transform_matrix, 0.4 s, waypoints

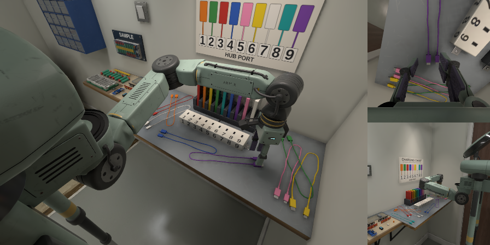R 594 -301 66, 0 1 -100, 89 46 0, 50. Base. Camera 168 -330 534, 58 47 -66, 60 -80 -4
matrix: -0.458 0.889 -0.002 0.594 0.889 0.458 0.006 -0.301 0.006 0.001 -1.000 0.066; gripper: 0.050
base: 0.000 0.000 0.000

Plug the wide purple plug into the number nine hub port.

matrix: -0.456 0.890 -0.003 0.594 0.890 0.456 0.005 -0.301 0.006 0.000 -1.000 0.064
